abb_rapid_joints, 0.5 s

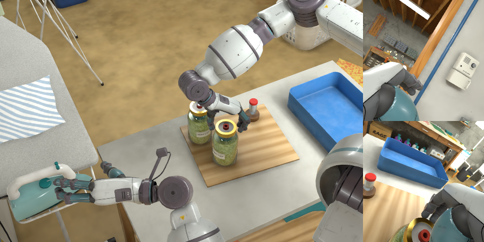R joints 102 20 -117 89 108 -97 -156, 588 -83 191, 1 0 -100, -76 -65 -1, 79, tips 21 8 153, 30 108 155, 6 108 155. L joints 9 44 8 132 -16 -69 117, 628 502 474, 95 0 -31, -10 -95 -31, 119, tips 21 14 152, 30 -130 154, 6 -130 154. Torso joints 556. Base. Camera -82 897 1481, 46 -51 -73, -77 -64 -4
T_ROB_R: MoveAbsJ [101.9,19.8,-117.2,88.5,108.3,-97.0,-155.8], vmax, fine, tool0;
T_ROB_R: g_MoveTo 79.5;
T_ROB_R: Set_thumb [21.1,8.3,153.1];
T_ROB_R: Set_index [30.1,108.0,154.6];
T_ROB_R: Set_middle [5.9,108.5,154.6];
T_ROB_L: MoveAbsJ [9.0,44.0,8.3,131.6,-15.5,-69.0,116.9], vmax, fine, tool0;
T_ROB_L: g_MoveTo 119.0;
T_ROB_L: Set_thumb [21.4,13.5,151.9];
T_ROB_L: Set_index [29.9,-129.6,153.6];
T_ROB_L: Set_middle [5.8,-130.1,154.5];
Set_torso [555.7];
Set_base [0.0,0.0,0.0];

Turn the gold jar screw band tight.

T_ROB_R: g_MoveTo 65.6;
T_ROB_R: Set_thumb [21.7,22.2,152.6];
T_ROB_R: Set_index [30.1,96.6,154.1];
T_ROB_R: Set_middle [5.9,99.7,154.2];
